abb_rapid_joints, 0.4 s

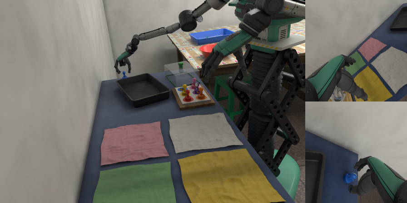R joints 32 45 -5 39 36 -42 10, 501 -660 63, 0 -1 -100, 79 -61 0, 54, tips 15 12 124, 24 81 126, 6 81 126, -10 40 66, -22 39 60. L joints 31 65 -18 110 75 -72 -1, 481 296 311, 0 -2 -100, -87 48 0, 96, tips 15 12 123, 21 -106 124, 4 -106 125, -13 -107 122, -28 -104 102. Torso joints 364. Base. Camera 968 875 608, -34 -83 -44, -89 43 -11
T_ROB_R: MoveAbsJ [31.5,45.2,-5.5,39.4,35.8,-42.0,10.0], vmax, fine, tool0;
T_ROB_R: g_MoveTo 53.5;
T_ROB_R: Set_thumb [14.9,12.5,124.4];
T_ROB_R: Set_index [23.8,81.0,125.6];
T_ROB_R: Set_middle [5.9,81.0,125.5];
T_ROB_R: Set_ring [-9.8,40.4,65.7];
T_ROB_R: Set_little [-21.5,38.6,59.6];
T_ROB_L: MoveAbsJ [30.6,64.9,-18.2,110.0,74.8,-71.9,-1.3], vmax, fine, tool0;
T_ROB_L: g_MoveTo 96.0;
T_ROB_L: Set_thumb [15.1,12.0,123.1];
T_ROB_L: Set_index [21.1,-105.7,124.2];
T_ROB_L: Set_middle [4.0,-106.2,125.3];
T_ROB_L: Set_ring [-12.5,-106.9,121.6];
T_ROB_L: Set_little [-28.1,-104.4,102.2];
Set_torso [364.4];
Set_base [0.0,0.0,0.0];

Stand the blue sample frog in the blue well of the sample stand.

T_ROB_R: MoveAbsJ [28.9,45.0,0.3,45.1,33.3,-45.2,10.3], vmax, fine, tool0;
T_ROB_R: Set_thumb [15.5,12.6,124.4];
T_ROB_R: Set_index [23.8,81.2,125.6];
T_ROB_R: Set_middle [5.9,81.2,125.5];
T_ROB_R: Set_ring [-9.8,40.3,65.8];
T_ROB_R: Set_little [-20.9,38.7,58.9];
T_ROB_L: MoveAbsJ [30.6,65.4,-15.4,111.6,75.5,-73.3,-0.9], vmax, fine, tool0;
Set_torso [322.3];
